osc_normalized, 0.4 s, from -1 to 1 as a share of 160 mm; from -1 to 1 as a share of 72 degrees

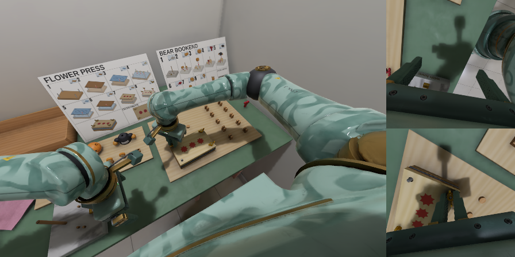R 424 -89 892, 1 0 -100, 76 65 0, 12. L 287 101 945, 0 -1 -100, -100 -10 0, 110. Base. Camera 138 -35 1352, 54 -28 -79, -46 -89 0

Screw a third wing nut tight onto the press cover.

[0.004, 0.002, -0.002, 0.004, 0.003, 0.025, 0.23, 0.000, 0.000, 0.000, 0.000, 0.000, 0.000, -1.00, 0.000, 0.000, 0.000]
